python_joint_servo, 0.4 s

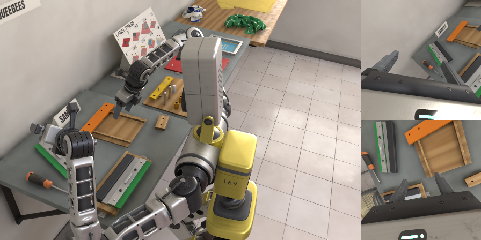R joints 140 37 -113 116 -68 72 86, 404 -106 1024, 34 8 -94, -21 -97 -16, 68. L joints 76 54 -16 112 -94 92 -25, 452 242 1187, 73 -49 -47, -68 -46 -57, 110. Torso joints 300. Base. Camera -77 853 1861, 19 -75 -63, -96 -29 5
right.servo_j([2.452, 0.637, -1.973, 2.028, -1.188, 1.260, 1.508])
right.gripper.move(0.068)
left.servo_j([1.329, 0.942, -0.271, 1.953, -1.645, 1.614, -0.441])
left.gripper.move(0.110)
torso.move(0.300)
base.move(0.000, 0.000, 0.000)

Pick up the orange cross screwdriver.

right.servo_j([2.424, 0.737, -1.990, 2.037, -1.285, 1.245, 1.274])
right.gripper.move(0.080)
left.servo_j([1.417, 0.862, -0.488, 1.823, -1.697, 1.733, -0.915])
